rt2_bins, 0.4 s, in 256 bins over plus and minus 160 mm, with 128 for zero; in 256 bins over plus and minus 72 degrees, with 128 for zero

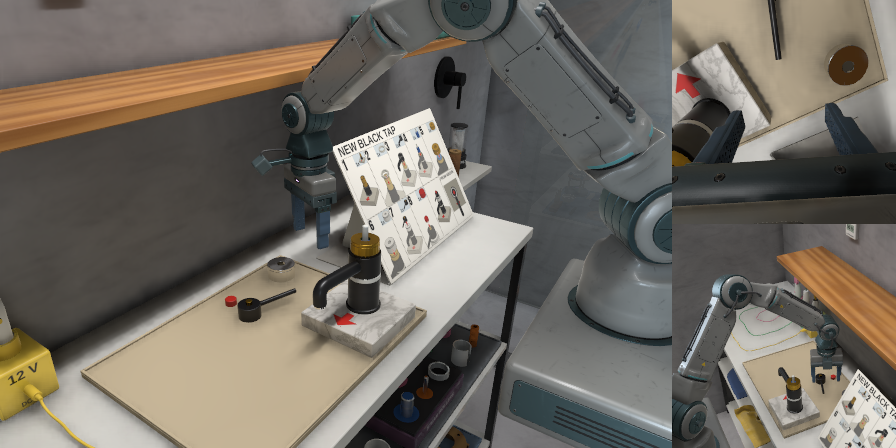R 582 87 943, -1 0 -100, 91 -41 0, 79. Base. Camera 38 789 1378, 52 -74 -43, -82 -57 0

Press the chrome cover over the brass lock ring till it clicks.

0 183 117 85 128 128 143 72 128 128 128
